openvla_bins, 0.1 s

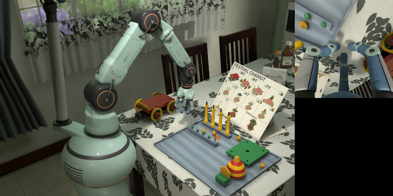R 204 68 1656, 1 86 52, -60 -40 69, 19, tips 0 -18 146, 15 9 146, -15 9 147. Base. Camera 961, -6 -88 -47

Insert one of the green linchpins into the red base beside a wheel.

135 137 119 130 128 129 36 128 128 128 128 128 128 128 128 128 128 128 128
